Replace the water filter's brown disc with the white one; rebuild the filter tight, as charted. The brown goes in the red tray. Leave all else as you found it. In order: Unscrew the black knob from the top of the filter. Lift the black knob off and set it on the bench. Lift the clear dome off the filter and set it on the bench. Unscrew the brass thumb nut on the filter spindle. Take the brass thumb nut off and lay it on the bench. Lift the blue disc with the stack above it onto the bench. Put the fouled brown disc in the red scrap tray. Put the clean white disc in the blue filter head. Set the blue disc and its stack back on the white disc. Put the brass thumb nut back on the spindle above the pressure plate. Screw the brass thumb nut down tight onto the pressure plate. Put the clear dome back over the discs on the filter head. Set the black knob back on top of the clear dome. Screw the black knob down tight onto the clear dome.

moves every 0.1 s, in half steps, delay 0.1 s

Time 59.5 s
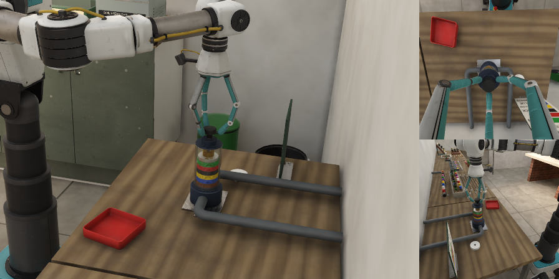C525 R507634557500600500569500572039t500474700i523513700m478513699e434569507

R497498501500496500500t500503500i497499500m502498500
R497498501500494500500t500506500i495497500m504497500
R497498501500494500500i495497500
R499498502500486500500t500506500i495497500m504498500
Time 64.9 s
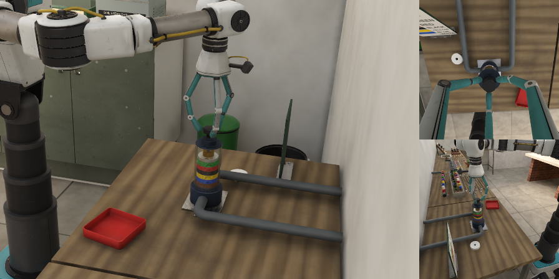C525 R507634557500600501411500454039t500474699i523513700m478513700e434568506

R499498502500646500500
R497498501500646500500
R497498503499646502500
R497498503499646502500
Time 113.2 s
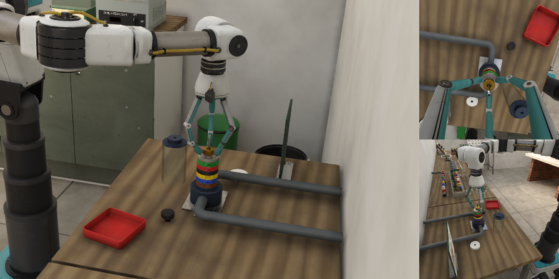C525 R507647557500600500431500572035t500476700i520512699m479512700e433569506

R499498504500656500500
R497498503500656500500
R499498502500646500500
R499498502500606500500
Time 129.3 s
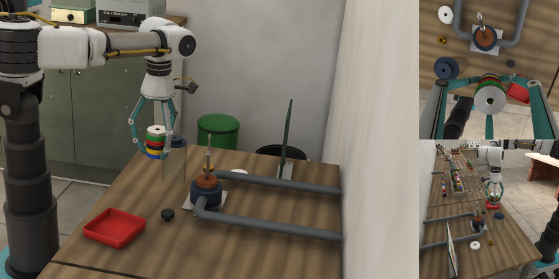C525 R474656554500600500448500415048t500471699i527516699m474516699e415569490

R490616503
R493614502
R497604503
R497588503
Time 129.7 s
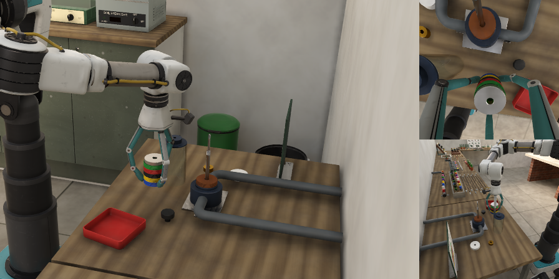C525 R473673554499600500448500415048t500471699i527516699m474516699e415578490

R499566504
R499544504
R499522502t500517496i475486492m526486491
hold
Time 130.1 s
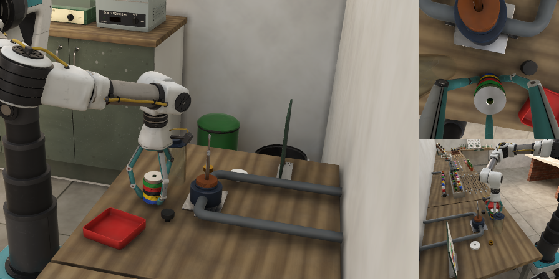C525 R473683554500600500448500415048t500471699i527516699m474516699e416583492

hold
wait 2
Rt500509498i487493497m513493497
Rt500501500i500500501m500500501
Rt500499500i501500500m499500500
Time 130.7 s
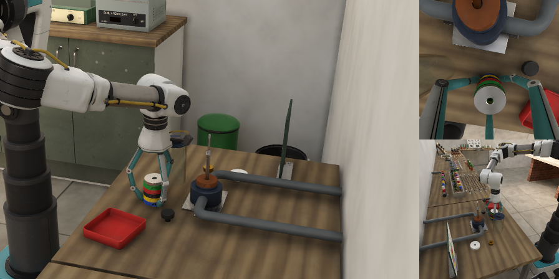C525 R473683554500600500448500415049t500470699i528516699m474516699e416583491

Rt500498500i501500500m499501500
Rt500498500i501500499m499501499
Rt500498500i502501500m498501500
Rt500492500i506504499m493503499
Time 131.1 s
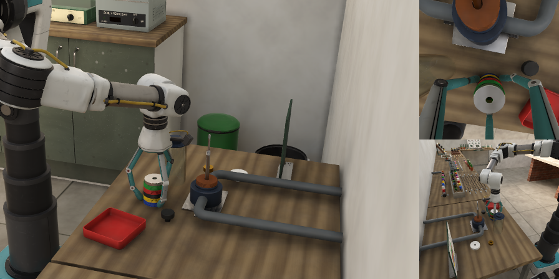C525 R473683554500600500448500415054t500468699i530517700m472518700e416583491

Ri506503500m494503500
Ri504502500m495502500
Rt500498500
R499486502
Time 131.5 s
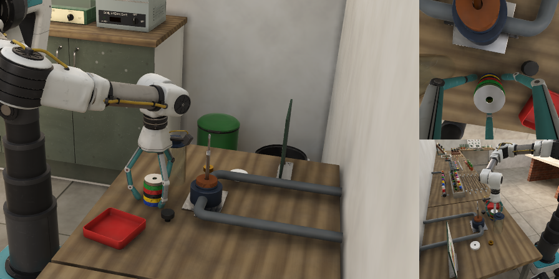C525 R473683554500600500448500415068t500460699i535520699m465520699e416583491

R499464504
R499428504e494460492
R499392504e489446488
R499364502
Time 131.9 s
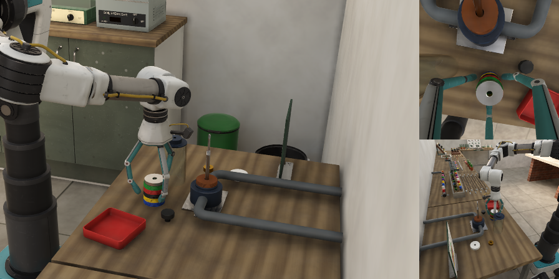C525 R473674554500600500448500415068t500460699i535520699m465520700e415578490

R501350503
R508346503t500499501
R518346504
R534350505
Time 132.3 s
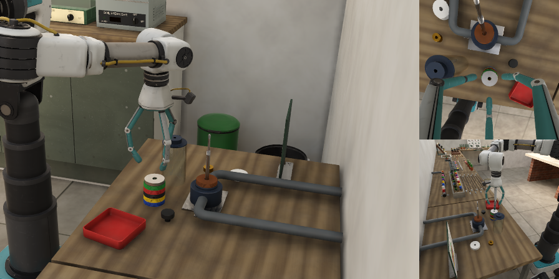C525 R475649554500600501448501415069t500459700i535520699m465520700e414568489

R557358507e529438527
R583384510e547446542
R614422512
R630470515
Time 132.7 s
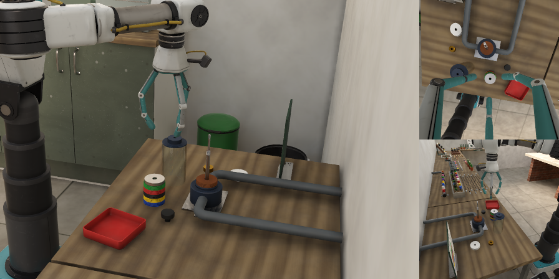C525 R487629555500600501448500415069t500459700i535520699m465520700e421559496

R635514514
R610562512
R568604506
R528634503
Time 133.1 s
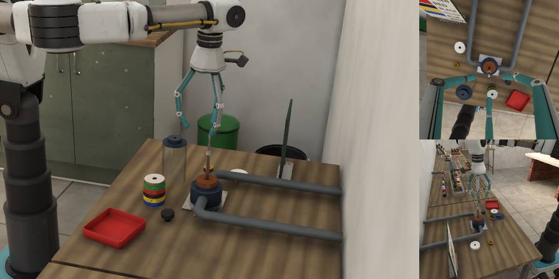C525 R507639557499600501448500415069t500459700i535520699m465520700e433562507

R506648502
R497640501
R497622501
R497594501
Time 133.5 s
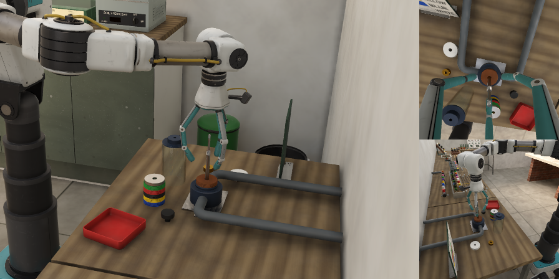C525 R507661556499600500448500415069t500459700i535520699m465520700e434574507

R497566503
R497540503
R499520504
hold
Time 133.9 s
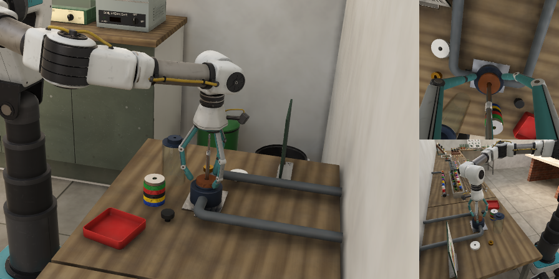C525 R507669557500600500448500415069t500459700i535520699m465520700e434579508

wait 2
Rt500503500i498499500m502498500
Rt500505500i496498500m504497500
Rt500506500i496498500
Rt500506500i496498500m505498500
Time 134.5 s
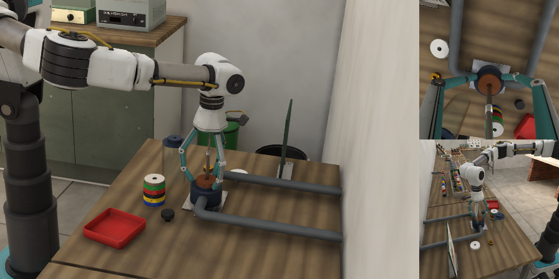C525 R507669557500600500448500415061t500463700i532519699m468518700e434579508

Rt500506500i496498500m505498500
Rt500506500i496497500m505498500
Rt500506500i496497500m504497500
Rt500501500i496497500m500499500
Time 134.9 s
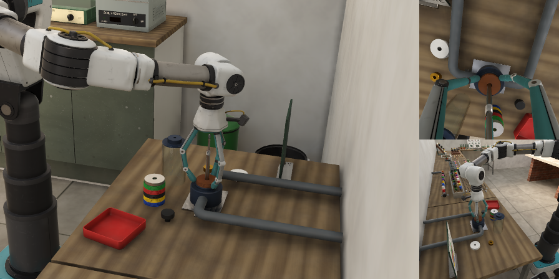C525 R507669557500600500448500415051t500469700i529517700m472517700e434579508

Rt500507498i492496498m508495498
Rt500514496i484491495m517490495
Rt500521494i477487493m525486492
Rt500519494
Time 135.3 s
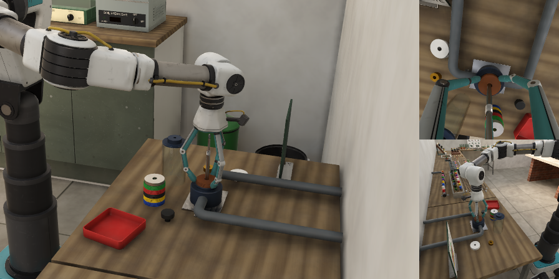C525 R507669557500600500448500415048t500471699i527516699m473516699e434579508

Rt500518495
Ri478486493
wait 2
R497486501
R497472501
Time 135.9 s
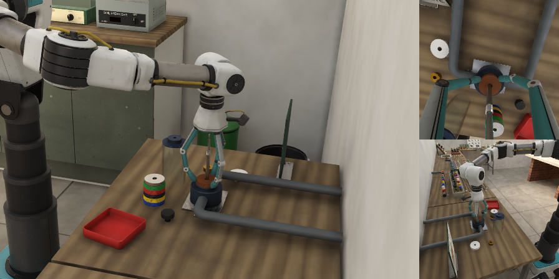C525 R507669557500600500448500415048t500471699i527516699m473516699e434579508

R497448501e498470495
R497430501
R497416501
R497408501
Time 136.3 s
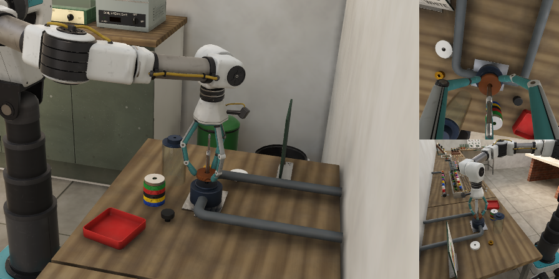C525 R507659557500600500448500415048t500471699i527516699m473516699e434573507

R497404501
R497402501
R497402501
R499404502
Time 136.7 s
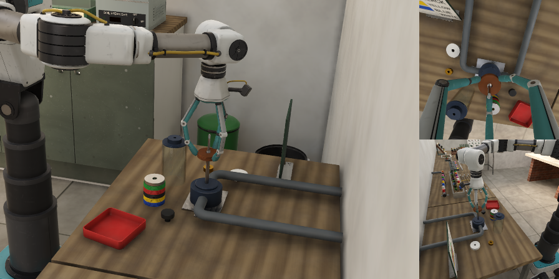C525 R507644556500600500448500415048t500471699i527516699m473516699e433566506

R499404504
R495406502
R475412485
R451420464500504500500
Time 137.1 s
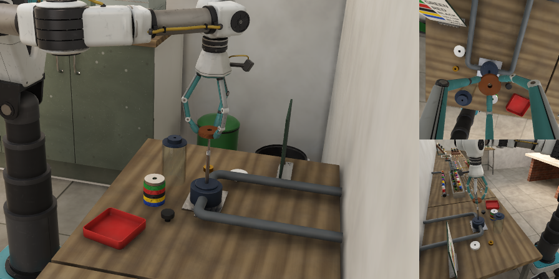C525 R507630556500600500448500415048t500471699i527516699m473517699e432559506

R418444438500508500500
R396468422500510500500
R384486412499510502500e387498410
R381494409499510502500
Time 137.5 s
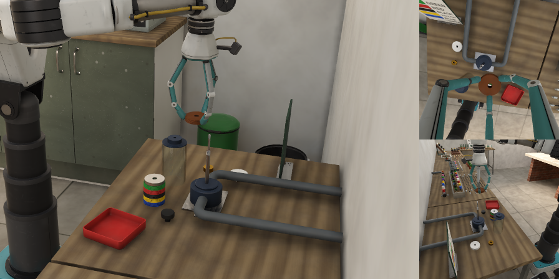C525 R494622546501600500444501417048t500471699i527516699m473517699e418557494

R381502409499512502500
R381514410499512502500
R386532414499510502500
R392554421499510502500
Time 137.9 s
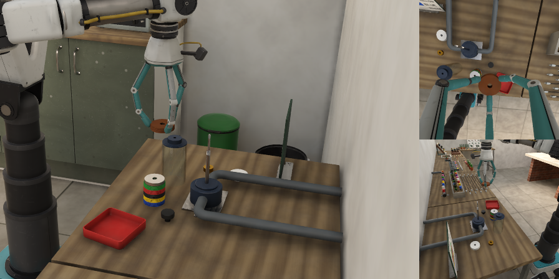C525 R475623530501600500439501421048t500471699i527516699m473517699e397559481

R406580430499508502500
R421602441499508502500
R439622456e421540477
R454634467499504502500t500517496i477487493m524485492
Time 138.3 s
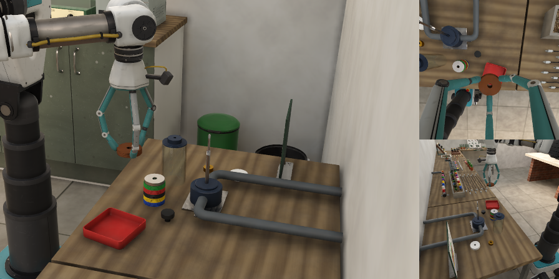C525 R458639517500600500435500424048t500471699i527516699m473517699e381566475

R469640481
R479636488500502500500
R487618495
R494592498
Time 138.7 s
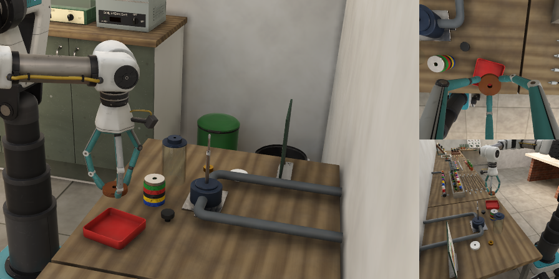C525 R454662514499600500434500425048t500471699i527516699m473516699e377573475

R497556501
hold
R499506504
hold
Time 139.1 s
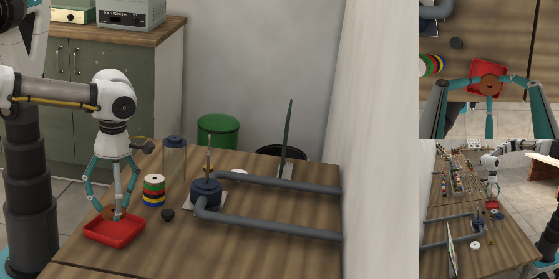C525 R454669514500600500434500425048t500471699i527516699m473516699e378575475

hold
R503514503
R507534504500502500500
R504554506
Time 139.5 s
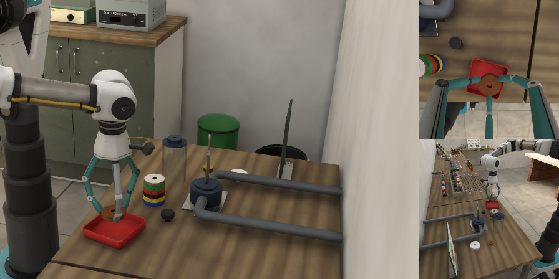C525 R454670514500600500434500425048t500471699i527516699m473516699e378576475

R502560505
R499550504e509514503
R499538504e508510503
R499520502e502502501
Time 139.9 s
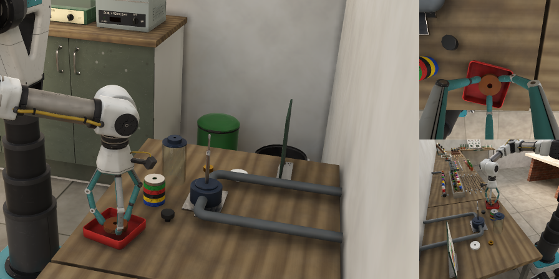C525 R455680515499600500434500425048t500471699i527516699m473516699e381578476

hold
hold
hold
Rt500512498i483490495m519490495
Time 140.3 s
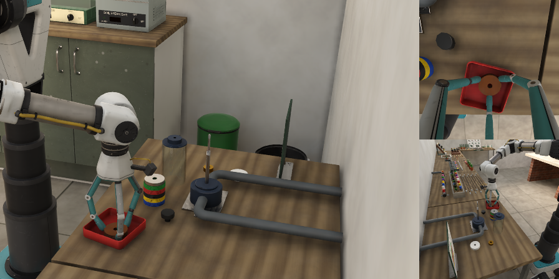C525 R455682515500600500434500425048t500471699i527516699m473516699e381578476

Rt500504500i494496499m506496499
Rt500499500i501500500m499500500
Ri501501500m499501500
Rt500499499i501501500m499501500
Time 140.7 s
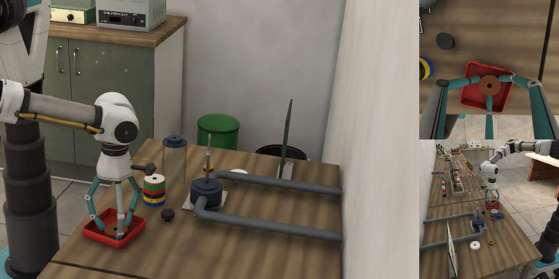C525 R455682515500600500434500425052t500469699i529517699m471517700e381578476

Rt500498500i502501500m498501500
Rt500496500i503502500m497502500
hold
Rt500497500i501501500m498501500
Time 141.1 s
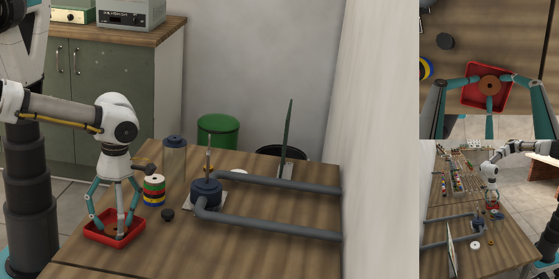C525 R455682515500600500434500425059t500465699i532519699m469519700e381578476

Rt500498500m499500500
R499492504
R499472504i500499500
R499444504
R501406504
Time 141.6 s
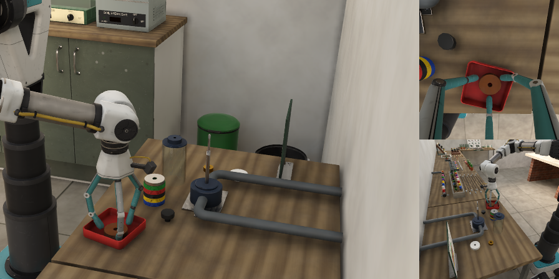C525 R455677515500600500434500425060t500464699i532518699m468519700e380577475

R506376508500498500500
R515354518500496500500
R524346529500494500500e514456503
R538348545500492500500e541452510
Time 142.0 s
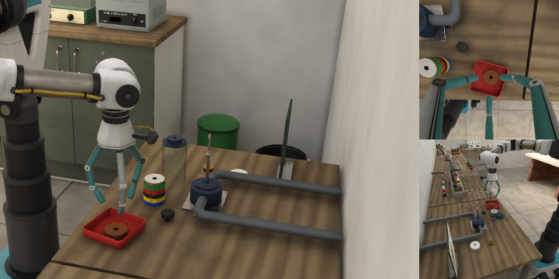C525 R458654517500600501435501424060t500464699i532518699m468519700e379572475

R552356558500490500500
R569376576499486502500
R581394589499484502500
R594418602499480502500e625460554
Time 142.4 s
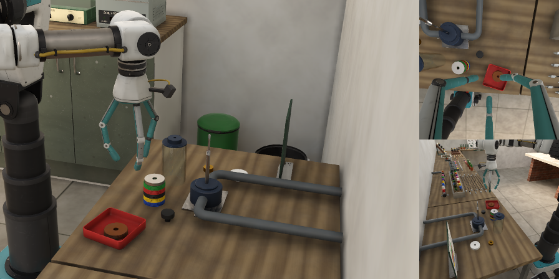C525 R467636527500600501440500420060t500464699i532518699m468519700e393564479

R602438611498480499500e627466562
R606458617498478499500e629474574
R609474620501478498500e626480583
R611488620501478498500
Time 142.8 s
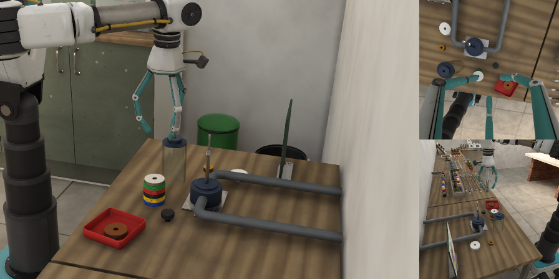C525 R487627548499600500452500412060t500464699i532518699m468519700e415559491

R611496620501476498500
R611500620501476498500
R611504620501478498500
R609516620501478498500
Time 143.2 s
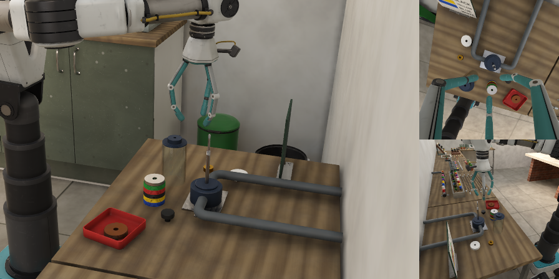C525 R503628565499600500462500407060t500464699i532518699m468519700e435558509

R606532617499478497500
R600554610499478497500
R592578601499482497500
R576606585501484498500
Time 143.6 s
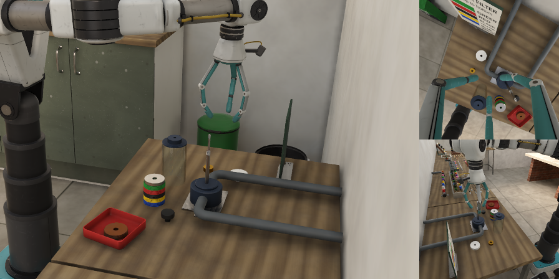C525 R521635583499600500474500403060t500464699i532518699m468519700e449563531

R561626568501488496500
R541640546501490496500
R526642530
R513624517
